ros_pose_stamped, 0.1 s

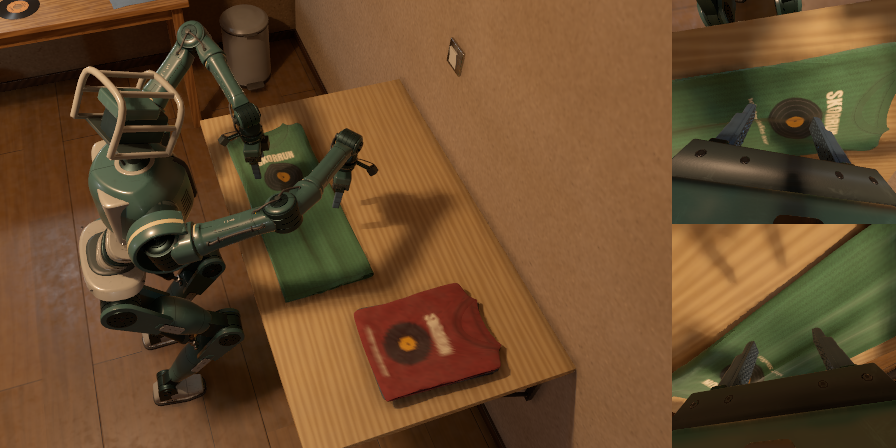R 561 -88 899, -15 -1 -99, -34 -94 6, 76. L 375 97 898, 10 0 -100, 35 94 3, 76. Base. Camera 95 -1263 2387, 23 57 -79, 94 -33 3
right_pose: {position: {x: 0.5615, y: -0.0878, z: 0.8991}, orientation: {x: 0.981, y: -0.177, z: -0.076, w: 0.017}}
right_gripper: {position: 0.0763}
left_pose: {position: {x: 0.3746, y: 0.0974, z: 0.8980}, orientation: {x: 0.179, y: 0.983, z: 0.008, w: 0.049}}
left_gripper: {position: 0.0760}
base: {forward: 0.0000, left: 0.0000, turn_left: 0.000}

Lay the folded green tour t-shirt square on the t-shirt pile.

right_pose: {position: {x: 0.5596, y: -0.0559, z: 0.8931}, orientation: {x: 0.991, y: -0.111, z: -0.073, w: 0.009}}
left_pose: {position: {x: 0.3633, y: 0.0662, z: 0.8920}, orientation: {x: 0.114, y: 0.992, z: 0.003, w: 0.054}}
base: {forward: -0.0002, left: 0.0001, turn_left: 0.000}
